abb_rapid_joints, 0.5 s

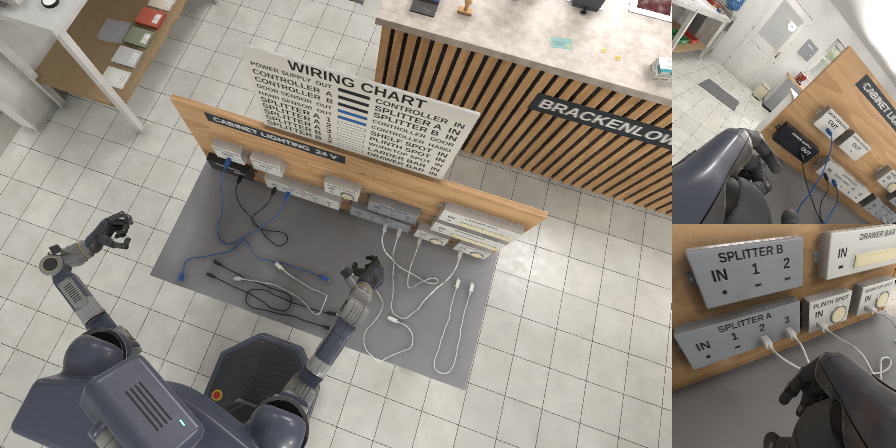R joints 3 12 12 100 9 -61 40, 566 -258 86, 43 46 -78, 72 -69 0, 18, tips 15 23 124, 15 70 125, 6 43 74, -10 40 66, -21 39 59. L joints 89 30 -30 71 99 -94 1, 400 443 180, 33 -93 -14, -94 -34 0, 25, tips 16 -19 107, 17 -74 108, 6 -44 74, -10 -40 66, -21 -39 60. Torso joints 669. Base. Camera 250 -273 1402, 30 10 -95, 33 -94 0
T_ROB_R: MoveAbsJ [3.3,11.8,12.0,99.6,8.6,-60.5,40.3], vmax, fine, tool0;
T_ROB_R: g_MoveTo 18.3;
T_ROB_R: Set_thumb [14.6,23.4,124.4];
T_ROB_R: Set_index [15.2,70.3,125.1];
T_ROB_R: Set_middle [6.1,43.1,73.7];
T_ROB_R: Set_ring [-9.5,40.0,66.3];
T_ROB_R: Set_little [-21.2,39.0,59.2];
T_ROB_L: MoveAbsJ [89.3,29.7,-30.5,70.8,98.8,-94.3,1.4], vmax, fine, tool0;
T_ROB_L: g_MoveTo 24.7;
T_ROB_L: Set_thumb [16.1,-19.1,106.6];
T_ROB_L: Set_index [16.7,-74.0,107.8];
T_ROB_L: Set_middle [6.4,-43.7,74.4];
T_ROB_L: Set_ring [-9.9,-40.1,66.4];
T_ROB_L: Set_little [-21.3,-39.1,59.7];
Set_torso [668.9];
Set_base [0.0,0.0,0.0];

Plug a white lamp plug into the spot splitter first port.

T_ROB_R: MoveAbsJ [10.6,10.5,13.7,96.0,33.5,-67.5,8.6], vmax, fine, tool0;
T_ROB_R: g_MoveTo 18.0;
T_ROB_R: Set_thumb [14.2,23.0,124.1];
T_ROB_R: Set_index [15.2,70.1,125.0];
T_ROB_R: Set_middle [6.2,43.1,73.2];
T_ROB_R: Set_ring [-9.5,39.9,66.2];
T_ROB_R: Set_little [-20.9,38.4,58.5];
T_ROB_L: Set_thumb [16.0,-19.1,106.6];
T_ROB_L: Set_index [16.7,-74.1,107.9];
T_ROB_L: Set_middle [6.4,-43.7,74.5];
T_ROB_L: Set_ring [-9.8,-40.2,65.9];
T_ROB_L: Set_little [-21.4,-39.2,58.9];
